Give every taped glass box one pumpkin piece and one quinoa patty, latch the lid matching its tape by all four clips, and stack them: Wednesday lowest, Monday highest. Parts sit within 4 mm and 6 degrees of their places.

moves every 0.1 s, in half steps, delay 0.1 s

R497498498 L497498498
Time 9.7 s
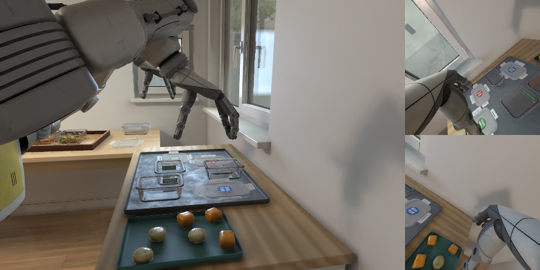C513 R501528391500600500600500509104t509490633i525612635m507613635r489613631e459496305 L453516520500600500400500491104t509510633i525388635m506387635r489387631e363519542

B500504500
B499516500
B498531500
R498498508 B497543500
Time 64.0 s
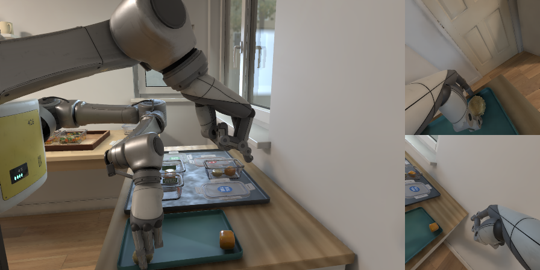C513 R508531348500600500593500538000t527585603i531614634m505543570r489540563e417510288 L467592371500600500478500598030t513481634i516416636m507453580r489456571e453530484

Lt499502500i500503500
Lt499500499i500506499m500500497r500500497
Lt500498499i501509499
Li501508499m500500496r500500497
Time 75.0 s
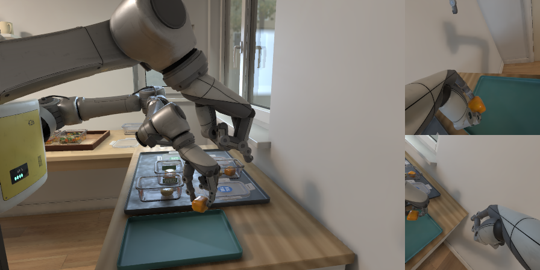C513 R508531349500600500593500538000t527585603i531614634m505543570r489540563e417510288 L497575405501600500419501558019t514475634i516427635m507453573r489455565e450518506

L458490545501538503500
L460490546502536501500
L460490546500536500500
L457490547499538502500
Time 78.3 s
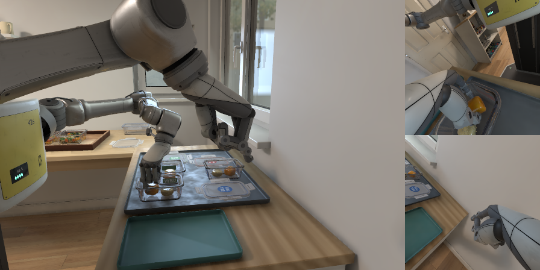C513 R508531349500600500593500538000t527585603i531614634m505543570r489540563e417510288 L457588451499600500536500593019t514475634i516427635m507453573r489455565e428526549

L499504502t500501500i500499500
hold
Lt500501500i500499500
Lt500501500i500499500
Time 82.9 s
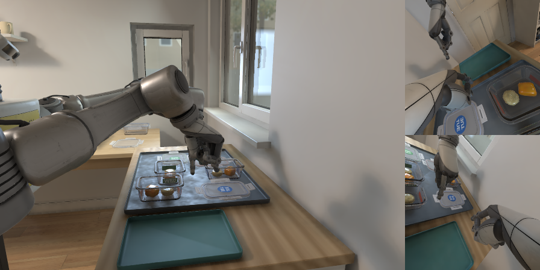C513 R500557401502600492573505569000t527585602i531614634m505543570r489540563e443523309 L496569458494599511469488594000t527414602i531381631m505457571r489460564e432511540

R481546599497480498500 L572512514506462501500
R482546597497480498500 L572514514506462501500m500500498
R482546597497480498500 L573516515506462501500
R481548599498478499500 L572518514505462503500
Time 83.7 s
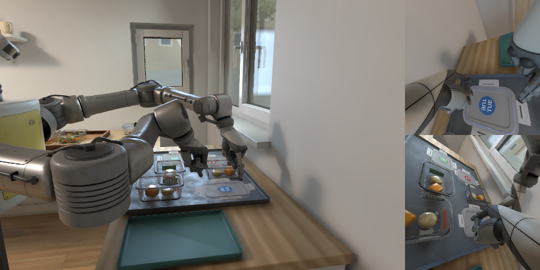C513 R493578443507599487549508587000t527585602i531614634m505543570r489540563e460536341 L527577465481597512425478562000t527414602i531381631m506457571r489460564e444514522

R489528559498488499500 L542514507503476502500
R492514535501492498500 L524508503502486501500
R494506513 L507504500501494498500
R496502502 L501500498
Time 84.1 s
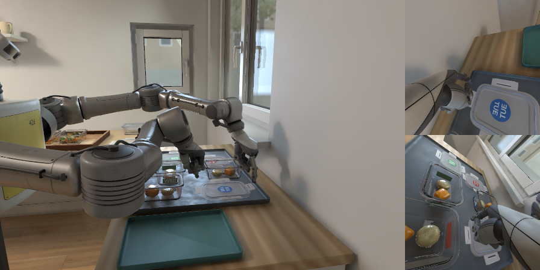C513 R492583453509599487543508590000t527585602i531614634m505543570r489540563e461539349 L534580466478597511418476552000t527414602i531381631m506457571r489460564e447517516

R498498499500500500500 L498498499
hold
hold
hold
hold
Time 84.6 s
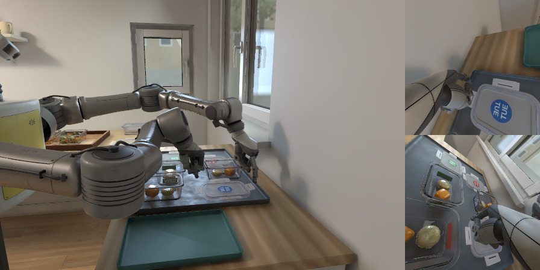C513 R492583453509599487543508590000t527585602i531614634m505543570r489540563e461539350 L534580466478597511418476552000t527414602i531381631m506457571r489460564e447517516

hold
L495498497
hold
L497496498
L498496499
hold
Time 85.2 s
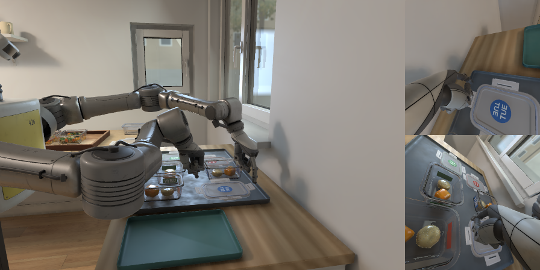C513 R492583452509599487543508590000t527585602i531614634m505543570r489540563e461539349 L534580465478597511418476552000t527414602i531381631m506457571r489460564e447516516

R498500499 L498500499
R497512501 L498514499
R499524502 L497528498
R501532503 L498536499e502520492
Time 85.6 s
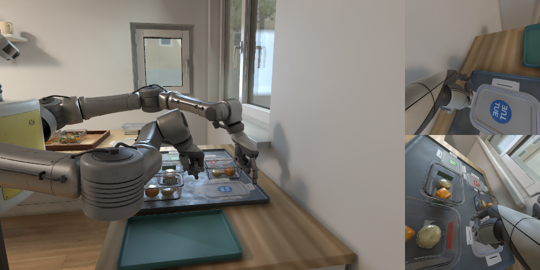C513 R492585453509599487543508590000t527585602i531614634m505543570r489540563e461541350 L534583465478597511418476552000t527414602i531381631m506457571r489460564e447518516

R499534502 L498536499e502520492
R498528499 L496528500e504518493
R501520498 L493520500
R507510497 L489510503
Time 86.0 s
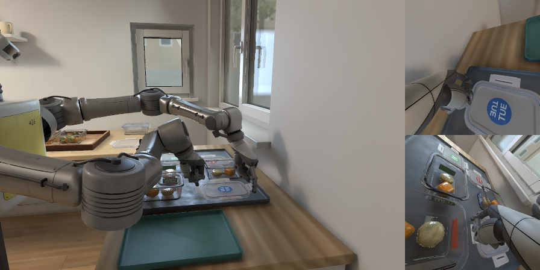C513 R492592453509599487543508590000t527585602i531614634m505543570r489540563e461545350 L533590465478597511418476552000t527414602i531381631m506457571r489460564e447521516

R512504496 L483504504
R512500496 L483500504
R509498496 L486498503
R508496495i499505497 L490496501i500502501
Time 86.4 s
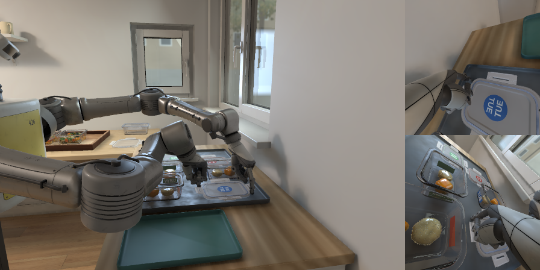C513 R495592452509599487543508590000t527585602i533614634m505543570r489540563e461545350 L531590466479597511418476552000t527414602i531378630m506457571r489460564e446520519

R503492495i498506496 L493492500i500504502
R501484494i497506496 L496484495i500506502
R501478491i496504496 L496478491i500507503
R501476484i496503496 L497476486i501508503
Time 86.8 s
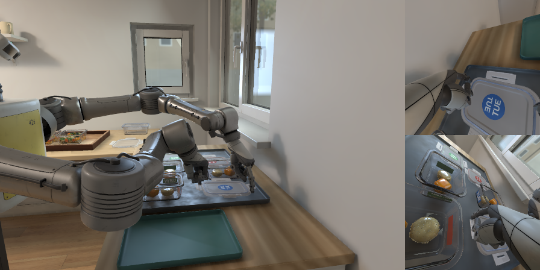C513 R495590452509599487542508590000t527585602i533619631m505543570r489540563e461544349 L531588466479597511418476552000t527414602i531376629m506457571r489460564e446520519

R503472480i495501498e499478486 L497472482i501509503
R503458483i496504497 L498460485i501510504
R501444491i495499501 L497446493i500511504
R501436506500504500500 L495436509500500500500i500511504
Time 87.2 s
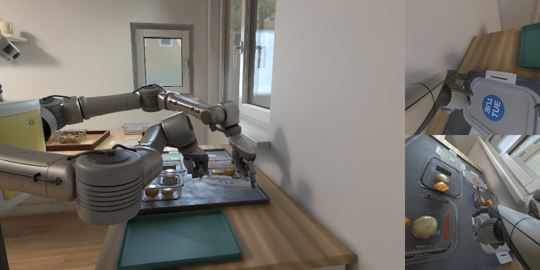C513 R495582449509599487542508590000t527585602i533623627m505543570r489540563e461538346 L531580463479597511418476552000t527414602i531378630m506457571r489460564e446515517

R501434524500506500500i494497503 L494434525500498500500i500511504e492470505
R501448555500508500500i494498502 L494452555500496500500i500512504e487476520
R502466584498512499500i493498502 L498468583500494500500
R502480600498514499500i493498501 L497482599501492503500i500513504
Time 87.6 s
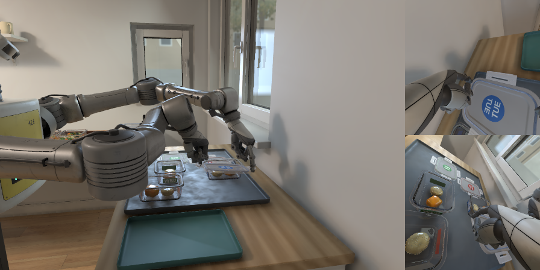C513 R495573457508599487544508589000t527585602i533620630m505543570r489540563e462532353 L531570470479597510416477550000t527414602i531378630m506457571r489460564e444510520

R500486606501514498500i493500501 L497488604501490503500
R500488603502514497500i493498501 L497490599501492503500i500514504
R499488598500514496500e492486605 L499490593502492501500e487502525
R499490574499512497500 L497492573502494501500i500513504e491500515
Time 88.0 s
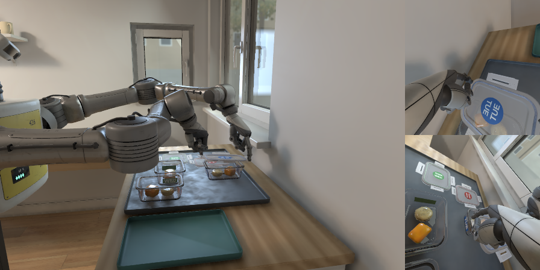C513 R495570482507599486551509585000t527585602i532617631m505543570r489540563e462528381 L532568494478597508413477543000t527414602i531381631m506457571r489460564e438510531

R498490548i493500500 L496492549502496501500i499513504
R501494522 L497496524
L496498507
hold
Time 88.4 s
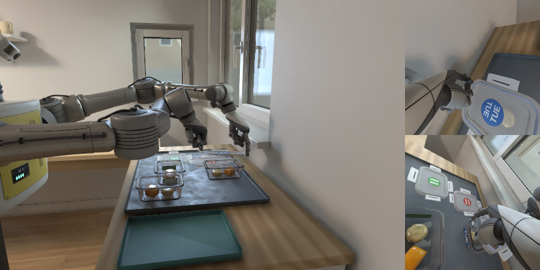C513 R494569489507599485553509585000t527585602i530616632m505543570r489540563e461527388 L532567501478597507412477541000t527414602i531382631m506457571r489460564e437510533

R502496497501506498500i495502500 Li500511503
R502496497
Ri495503499
Ri495503499 Li500510503
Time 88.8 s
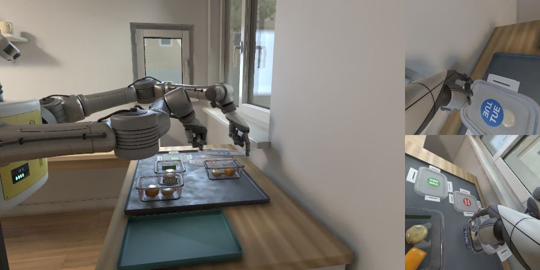C513 R494569490507599486553509584000t527585602i530617632m505543570r489540563e461527388 L532567501478597508412476541000t527414602i531382631m506457571r489460564e437510533

Ri495504499
Ri495503499
Ri495502499 Li499510503
Ri495503498
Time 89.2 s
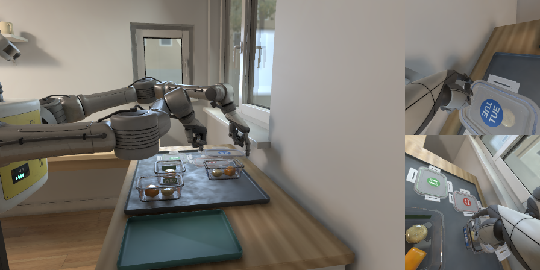C513 R494569490507599486553509584000t527585602i531619631m505543570r489540563e461527388 L532567501478597508412476541000t527414602i531382631m506457571r489460564e437510533

Ri495502499
Ri495501499
Ri495500500
R503498495501504498500i495500500
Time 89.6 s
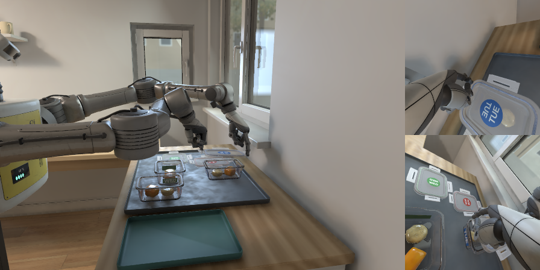C513 R494569490507599486553509584000t527585602i531620630m505543570r489540563e461527388 L532567501478597508412476541000t527414602i531382631m506457571r489460564e437510533

R502508492504504498500i495500500 L494508499503500499500
R502522489505504496500 L493518496506500499500i500509503
R501538487508504495500i495500500 L493532496509502496500
R501546487510504495500 L494538494510502495500
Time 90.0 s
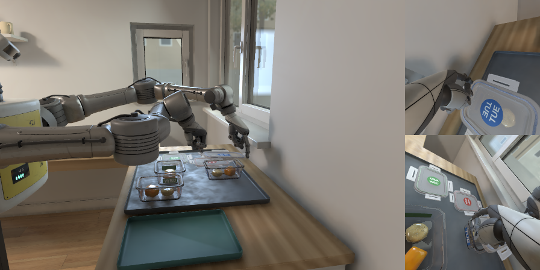C513 R494573489509599488553505584000t527585602i531619631m505543570r489540563e461530387 L532570500479597510411476540000t527414602i531381631m506457571r489460564e437510533

R501540491508504495500i496500500 L493532496508502498500
R501526494505504496500 L494522499504500500500
R500512496i496501500 L494512499
R501506494 L494508499
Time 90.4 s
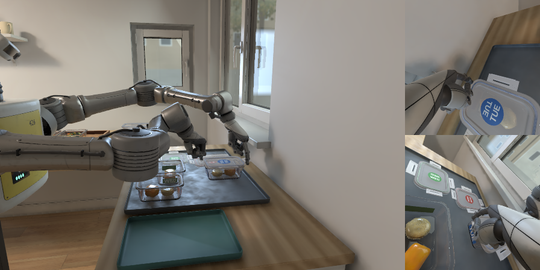C513 R494581488511599493554500584000t527585602i531618631m505543570r489540563e462538382 L532576500481597514411477539000t527414602i531381631m506457571r489460564e437513534

R503506495 L496508500
R502506497 L496508500i499511503
L496506500
R500504496 L498504499
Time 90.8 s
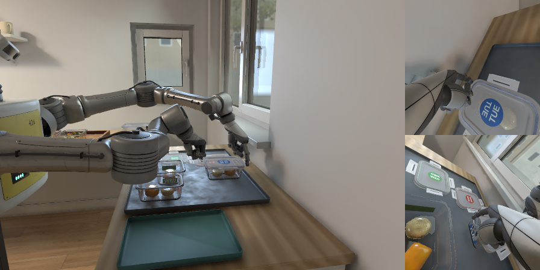C513 R494582488511599494554499584000t527585602i531619631m505543570r489540563e462539382 L532577500481597514411477539000t527414602i531382631m506457571r489460564e437514534

R498504496 L501504498
R495504497 L501504498i500509503
R491504499 L504504498
R488504500i498499501 L507504497
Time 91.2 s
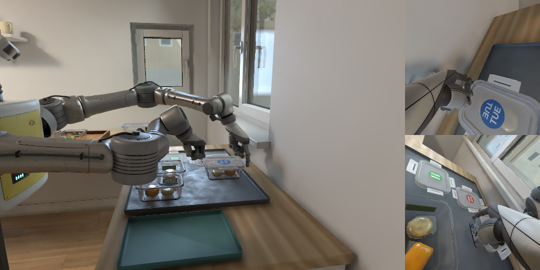C513 R493583488511599493554499584000t527585602i528619631m505543570r489540563e462540382 L533578500481597514411477539000t527414602i531386633m506457571r489460564e438515533

R490504501 L506502494i500504501
R490500501 L503500495i499503501
R493498500i502500500 L500498496i500495499
R494498499i503500499 L499498497i500492498
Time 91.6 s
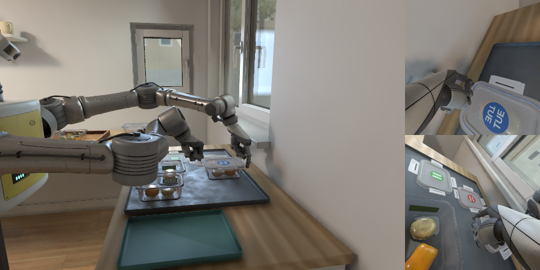C513 R491583489511599493555500584000t527585602i528618632m505543570r489540563e462540383 L535579499480597515411476539000t527414602i530389634m506457571r489460564e439515531

Ri503500499 Li501492497
L499498497
hold
hold
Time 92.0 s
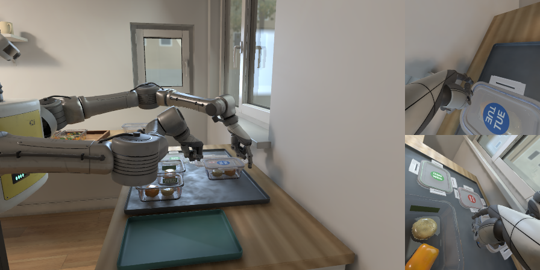C513 R491583489511599493555500584000t527585602i531618631m505543570r489540563e462540383 L535579499480597515411476539000t527414602i531381631m506457571r489460564e439516531

R498498499
hold
R498492499 L497492498
R497480498e501486503 L497482498
R495468492499504502500e501478498 L496470502498498499500
R495460485501510503500e503474495 L494462513496496502500
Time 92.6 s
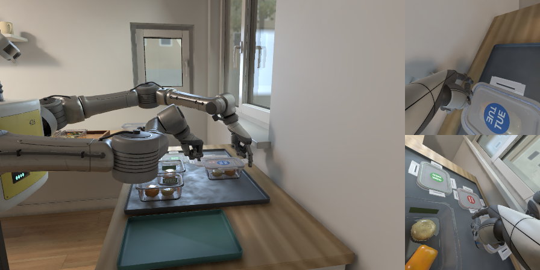C513 R491580488511599493556500583000t527585602i531618631m505543570r489540563e462537383 L535576500480597514411476539000t527414602i531381631m506457571r489460564e439514531

R491462476501518506500e503480488 L493466526492492505500e499490497
R488472462502526508500 L492476540487486506500
R485492460500528507500 L492494544486484508500
R486514466500524507500 L493516538489486507500
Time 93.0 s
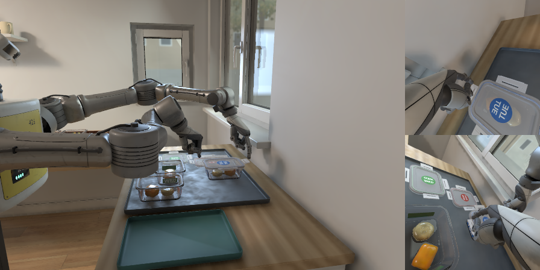C513 R488575482505600493569502572000t527585602i531618631m505543570r489540563e463535378 L534572507475597504409475533000t527414602i531381631m506457571r489460564e437513534

R490530478500516504500 L497530524492492505500
R493538489499508502500 L499540509
R498538496 L496538500
R507532500 L486528496500500500500
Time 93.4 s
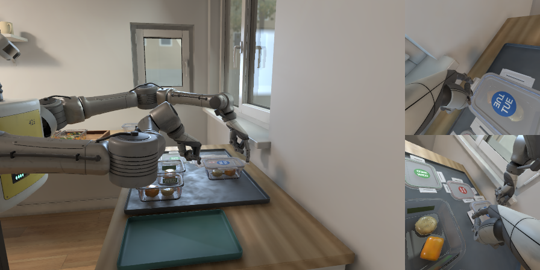C513 R487581479502600493574503567000t527585602i531619631m505543570r489540563e463538377 L533579510473596500408474531000t527414602i532381631m506457571r489460564e437516535

R518520502501498494500 L478516494499500506500i499500500
R528512501503500483500i499501500 L471504494497500517500
R534510502503502476500i499505499 L469498493497500524500
R535506500502502473500i498508498 L470494491498500527500i502506503
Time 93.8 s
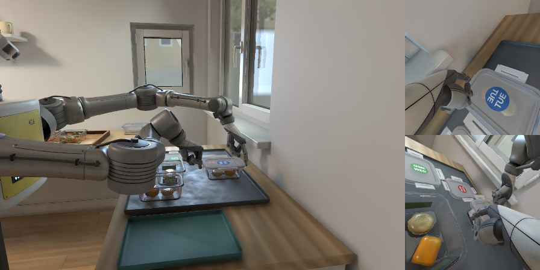C513 R492585481513599495573494568000t527585602i535607634m505543570r489540563e462543376 L528581510465594497411467530000t527414602i528370626m506457571r489460564e437518535

R530506497503504480500i497513497 L476494493498502522500
R519502495500506493500i495514496 L487498494500504512500i504516508
R505500491496506507500i493519495 L498504496502506497500i504521511
R489498491494508522500i492521494 L512510500504506482500i506524512e494498510
